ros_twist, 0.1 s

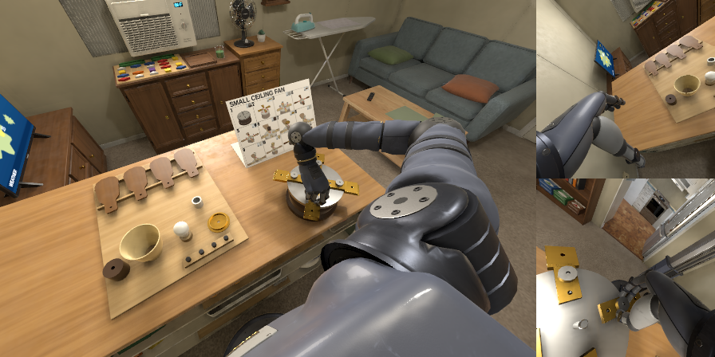R 314 -425 138, 0 0 -100, -98 19 0, 20, tips 15 29 124, 24 65 125, 6 63 125, -10 41 63, -21 39 57. L 380 332 432, 0 0 -100, -100 0 0, 96, tips 15 12 123, 21 -106 124, 4 -106 125, -13 -107 122, -28 -104 102. Base. Head -40 50. Camera 109 -49 715, 49 -41 -77, -64 -77 0

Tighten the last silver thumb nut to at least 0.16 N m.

right_twist: {linear: {x: -0.005, y: 0.003, z: -0.001}, angular: {x: -0.01, y: 0.00, z: -2.02}}
right_gripper: {position: 0.005}
right_thumb: {thumb_x: 0.003, thumb_y: 0.021, thumb_z: -0.010}
right_index: {index_x: 0.000, index_y: 0.000, index_z: 0.000}
right_middle: {middle_x: -0.003, middle_y: -0.011, middle_z: -0.007}
right_ring: {ring_x: 0.000, ring_y: 0.000, ring_z: 0.000}
right_little: {little_x: 0.000, little_y: 0.000, little_z: 0.000}
left_twist: {linear: {x: 0.000, y: 0.000, z: 0.000}, angular: {x: 0.00, y: 0.00, z: 0.00}}
left_gripper: {position: 0.096}
left_thumb: {thumb_x: 0.000, thumb_y: 0.000, thumb_z: 0.000}
left_index: {index_x: 0.000, index_y: 0.000, index_z: 0.000}
left_middle: {middle_x: 0.000, middle_y: 0.000, middle_z: 0.000}
left_ring: {ring_x: 0.000, ring_y: 0.000, ring_z: 0.000}
left_little: {little_x: 0.000, little_y: 0.000, little_z: 0.000}
cmd_vel: {linear: {x: 0.000, y: 0.000}, angular: {z: 0.00}}
head: {pan: 0.00, tilt: 0.00}
